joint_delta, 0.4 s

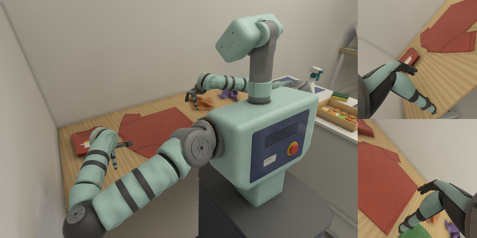R joints 69 40 -53 110 73 -111 105, 533 -66 958, 6 1 -100, 100 5 6, 81, tips 13 -10 103, 18 89 104, 3 90 105. L joints -23 75 26 130 81 -71 50, 369 422 922, 0 0 -100, -100 0 0, 81, tips 13 10 103, 18 -89 104, 3 -90 105. Torso joints 231. Base. Camera -327 466 1523, 74 -39 -55, -48 -87 -4

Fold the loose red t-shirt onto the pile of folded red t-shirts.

R493505507503546457535500t500500500i500500500m500500500 L499500501500501500500500 B500500500
